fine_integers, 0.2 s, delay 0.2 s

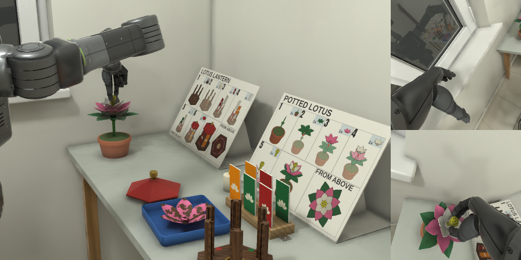R 636 -270 216, -1 0 -100, 100 -5 -1, 26, tips 14 28 124, 24 68 125, 6 69 125, -9 40 63, -21 39 56. L 411 236 356, 0 0 -100, -100 0 0, 96, tips 15 12 123, 21 -106 124, 4 -106 125, -13 -107 122, -28 -104 102. Camera -967 -557 591, 95 0 -30, 0 -100 0
63609,-26951,21584,-22766,-21589,152,2604,1437,2751,12420,2406,6827,12520,587,6883,12520,-942,3974,6266,-2121,3907,5628,41101,23631,35638,22205,-22198,-9,9600,1509,1199,12309,2108,-10564,12424,400,-10618,12530,-1252,-10691,12154,-2812,-10436,10222

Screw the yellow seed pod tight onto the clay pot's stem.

63732,-27063,21511,-22333,-22151,28,747,1529,3647,12256,2356,6335,12519,584,6347,12412,-990,4035,6496,-2124,3918,5856,41107,23668,35593,22201,-22190,-6,9600,1509,1199,12309,2108,-10564,12424,400,-10618,12530,-1252,-10691,12154,-2812,-10437,10222
